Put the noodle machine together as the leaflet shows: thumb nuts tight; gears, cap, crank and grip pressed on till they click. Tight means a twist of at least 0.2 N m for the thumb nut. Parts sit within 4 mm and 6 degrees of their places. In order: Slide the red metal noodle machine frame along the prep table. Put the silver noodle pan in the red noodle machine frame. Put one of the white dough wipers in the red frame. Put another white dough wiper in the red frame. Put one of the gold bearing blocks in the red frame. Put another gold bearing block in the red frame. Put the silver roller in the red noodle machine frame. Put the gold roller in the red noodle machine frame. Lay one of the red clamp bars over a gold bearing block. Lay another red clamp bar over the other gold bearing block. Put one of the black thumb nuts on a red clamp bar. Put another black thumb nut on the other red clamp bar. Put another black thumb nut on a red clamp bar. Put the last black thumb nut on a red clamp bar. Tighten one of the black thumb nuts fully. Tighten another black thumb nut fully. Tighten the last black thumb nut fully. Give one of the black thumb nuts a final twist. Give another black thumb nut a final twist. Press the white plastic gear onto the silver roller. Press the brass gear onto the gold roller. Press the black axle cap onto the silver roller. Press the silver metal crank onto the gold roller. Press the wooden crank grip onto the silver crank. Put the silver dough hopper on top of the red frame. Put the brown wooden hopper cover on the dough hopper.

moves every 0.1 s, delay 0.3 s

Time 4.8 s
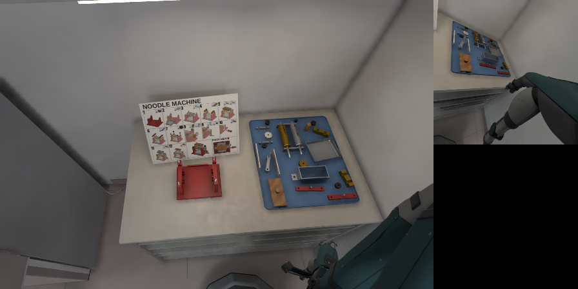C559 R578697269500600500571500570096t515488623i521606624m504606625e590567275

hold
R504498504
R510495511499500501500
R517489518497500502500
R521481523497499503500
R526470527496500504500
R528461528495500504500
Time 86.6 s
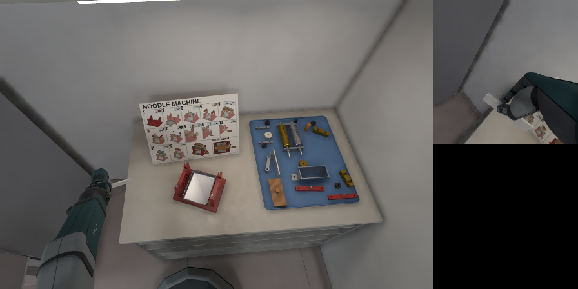C559 R409710341490599509477489597000t516540624i516553625m507545563e448609242

B500500446
B500500458
R500500500 B500500473
R500500500500500500500
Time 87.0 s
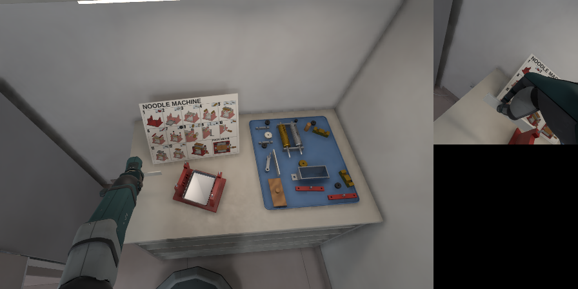C559 R435710350492599511496489599000t516540624i516553625m507545563e454609246

R499500500
hold
hold
hold
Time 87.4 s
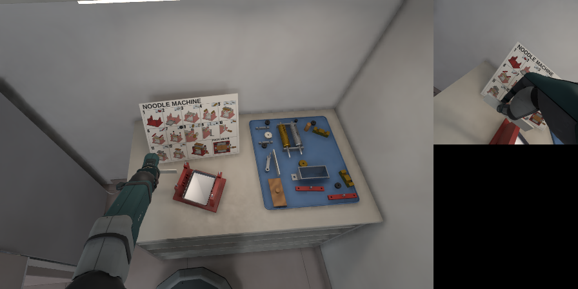C559 R445710353492599511503489599000t516540624i516553625m507545563e456609246

R509499501500502500500
R519499503500504500500
R529499504500507500500
R537500505500508500500
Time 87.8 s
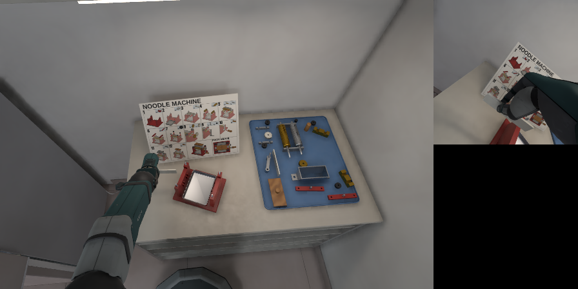C559 R444710352492599511503489599000t516540624i516553625m507545563e456609246

R547501504500510500500
R554504503500512500500
R555508501500512500500
R551511499500510500500
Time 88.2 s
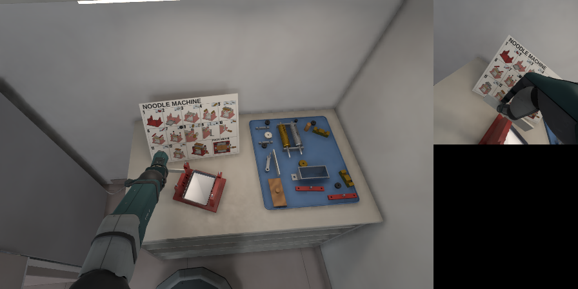C559 R457709354493599512512489599000t516540624i516553625m507545563e459610247

R541515498500508500500
R530519497500506500500
R518520498
R508517499
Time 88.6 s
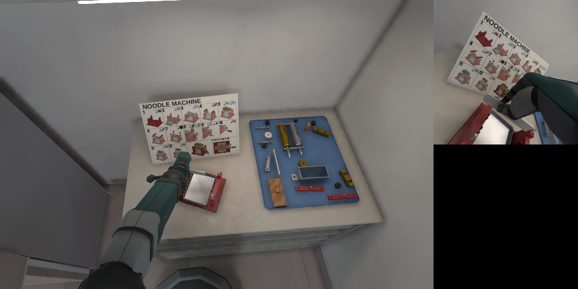C559 R477713355494599513528489595000t516540624i516553625m507545563e464611251

R503510499500500500500
hold
R501500500500500500500
hold
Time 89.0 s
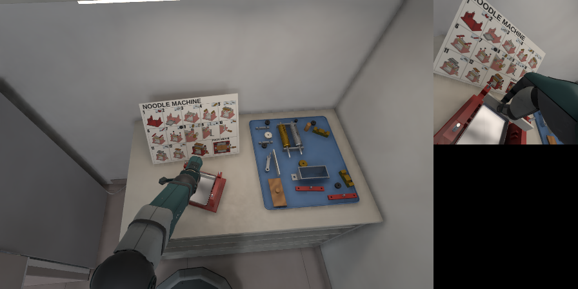C559 R483721354495599513532489594000t516540624i516553625m507545563e466613255

R500501500
R500504500
R500507500500501501500
R500510500
R500511500
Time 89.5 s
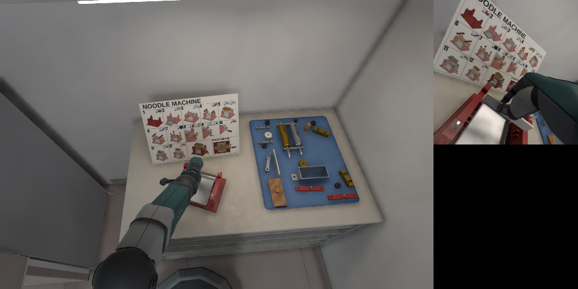C559 R484721354495599513532489594000t516540624i516553625m507545563e466614256

R500511500
R500511500
R500511499
R500511499
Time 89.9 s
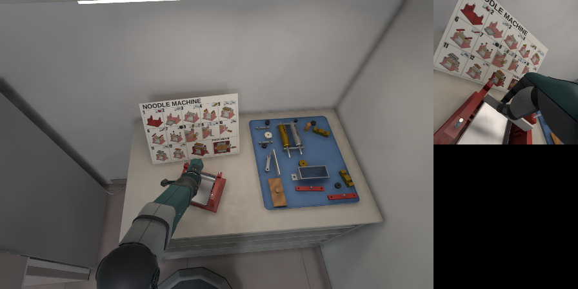C559 R484725354494599513533490594000t516540624i516553625m507545563e467615258

R500511500
R500510500
R500506500
hold
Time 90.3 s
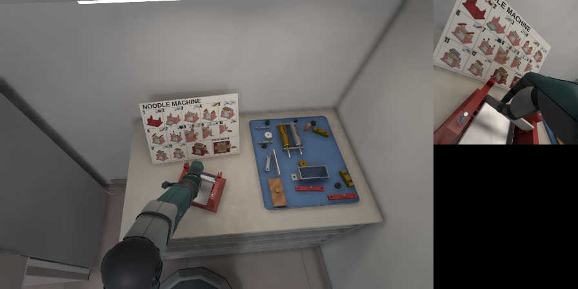C559 R484730354494599513533490594000t516540624i516553625m507545563e467617261

hold
Rt501515494i503483493
Rt499500500i500499500
Rt500498500i500502500
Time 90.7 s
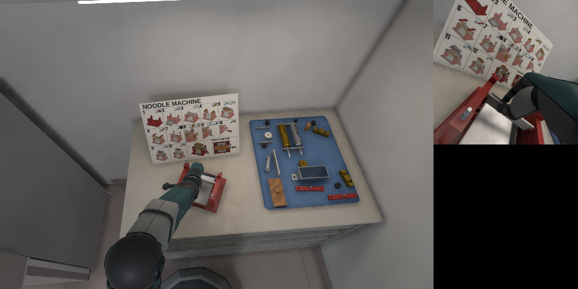C559 R484732354494599513533490594000t516540624i516553625m507545563e468617262

Rt500496500i499504500
Rt500493500i499507499m500500502
Rt500493500i499508499m500500504
Rt500496500i499505500m500499504
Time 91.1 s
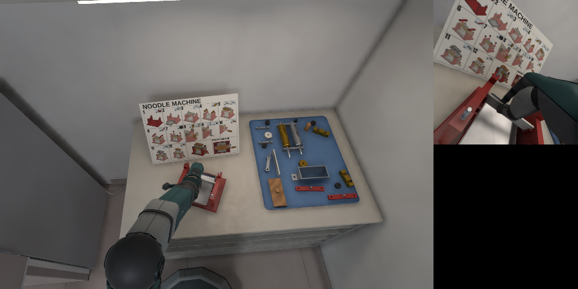C559 R484732354494599513533490594000t515538624i516555626m507545563e468617262

Rm500499507
R500495500m500500504
R500486500m499501504
R500477500m499500502
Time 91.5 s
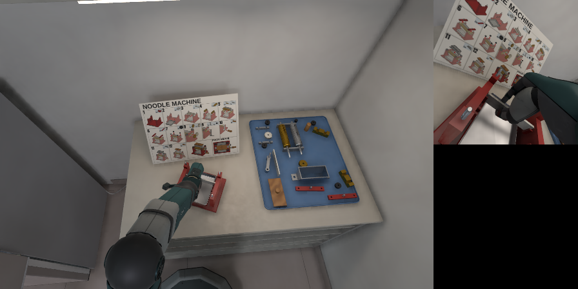C559 R484732354494599513533490594007t515531624i515563625m507544567e468617262

R500471500m500500502
R500476500m500500502
R500487500m500500502
hold
